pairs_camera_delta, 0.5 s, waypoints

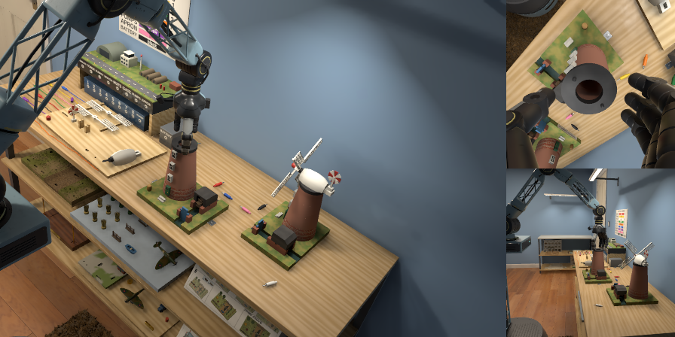R -224 -105 1542, -17 78 61, -10 -63 77, 101, tips 0 -63 176, 30 60 178, 0 61 179, -30 60 178. Base. Camera 1106, 18 -79 -58

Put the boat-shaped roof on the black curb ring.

position x=+4 y=-20 z=-15 rotation rx=-0.1 ry=-0.1 rz=+0.0 grip=-1 thumb thumb_x=+0 thumb_y=+1 thumb_z=+0 index index_x=+0 index_y=+1 index_z=+0 ring ring_x=+0 ring_y=+1 ring_z=+0
